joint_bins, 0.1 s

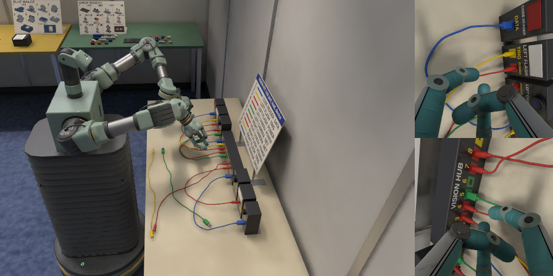R joints 111 7 -120 98 -138 90 90, 603 -49 112, 60 -23 -77, -72 26 -64, 24, tips 0 28 103, 13 8 146, -14 8 146. L joints 117 33 -129 120 -146 91 93, 558 240 113, 56 31 -77, 68 35 64, 24, tips 0 -28 102, 14 -8 146, -14 -8 146. Torso joints 297. Base. Camera 399 -1321 1127, 13 79 -60, 99 -13 4

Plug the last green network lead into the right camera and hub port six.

129 130 126 133 126 134 135 43 128 128 128 128 128 128 128 128 128 128 122 130 130 130 141 140 43 128 128 128 128 128 128 128 128 128 128 128 128 128
